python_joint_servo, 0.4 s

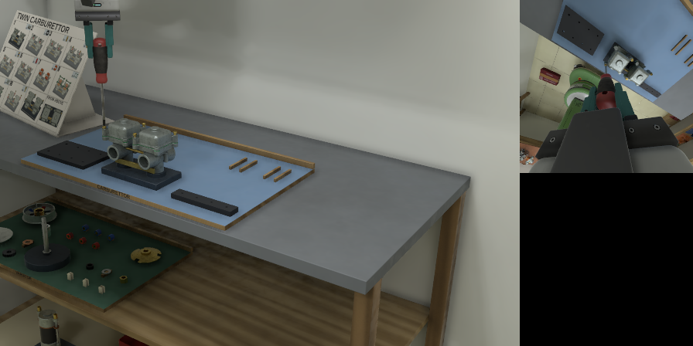R joints -78 81 86 136 -87 -99 -100, 595 64 304, 0 0 -100, 68 -73 0, 31. Torso joints 592. Base. Camera -581 -1080 705, 78 48 -39, 53 -85 2
arm.servo_j([-1.366, 1.418, 1.503, 2.372, -1.514, -1.729, -1.746])
arm.gripper.move(0.031)
torso.move(0.592)
base.move(0.000, 0.000, 0.000)

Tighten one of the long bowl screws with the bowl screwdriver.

arm.servo_j([-1.371, 1.417, 1.518, 2.371, -1.504, -1.718, -2.155])
arm.gripper.move(0.022)
